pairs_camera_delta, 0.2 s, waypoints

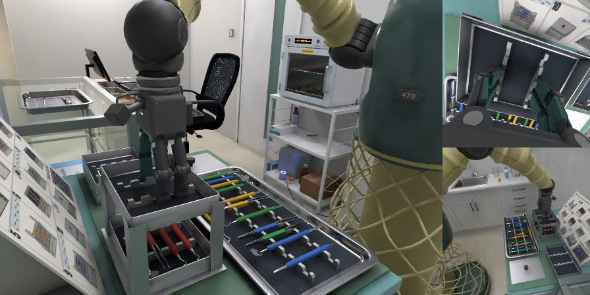R -97 55 502, -3 94 35, -52 -31 79, 66. Camera 375, 3 -94 -35

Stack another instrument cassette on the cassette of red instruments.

position x=-1 y=+32 z=+13 rotation rx=-0.1 ry=+0.0 rz=+0.1 grip=-8
